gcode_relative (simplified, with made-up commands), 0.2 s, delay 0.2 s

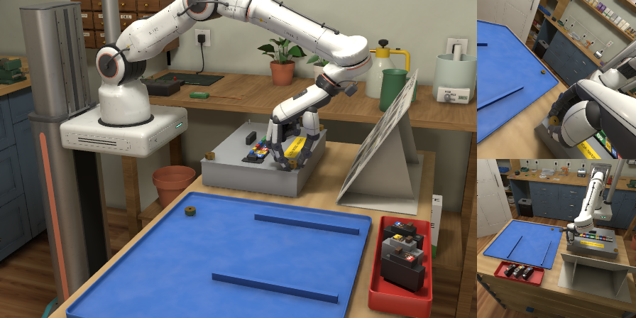R 632 -156 96, -1 -2 -100, -95 -31 1, 16, tips 20 46 176, 34 84 178, 8 84 178, -14 60 80, -31 60 72. Base. Camera 950 -1406 599, -32 87 -36, 94 34 -2

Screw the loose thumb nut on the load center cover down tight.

G91 G1 X0.5 Y0.4 Z0.2 A0.0 B-0.1 C-21.0 S1.1
